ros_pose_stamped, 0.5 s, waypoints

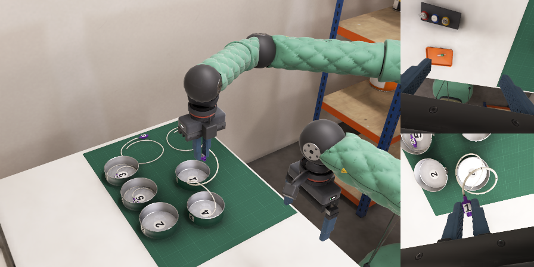R 872 -311 240, 0 0 -100, -100 -2 0, 14. L 776 -13 234, 0 0 -100, 0 -100 0, 110. Camera 1313 445 953, -40 -70 -60, -87 49 1
right_pose: {position: {x: 0.8723, y: -0.3112, z: 0.2398}, orientation: {x: -0.715, y: 0.699, z: 0.000, w: 0.002}}
right_gripper: {position: 0.0144}
left_pose: {position: {x: 0.7757, y: -0.0134, z: 0.2345}, orientation: {x: -1.000, y: 0.000, z: 0.001, w: 0.001}}
left_gripper: {position: 0.1100}

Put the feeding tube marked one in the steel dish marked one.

right_pose: {position: {x: 0.8692, y: -0.3958, z: 0.2634}, orientation: {x: -0.715, y: 0.699, z: 0.000, w: 0.003}}
right_gripper: {position: 0.0101}
left_pose: {position: {x: 0.7758, y: -0.0135, z: 0.2352}, orientation: {x: -1.000, y: 0.001, z: 0.001, w: 0.001}}
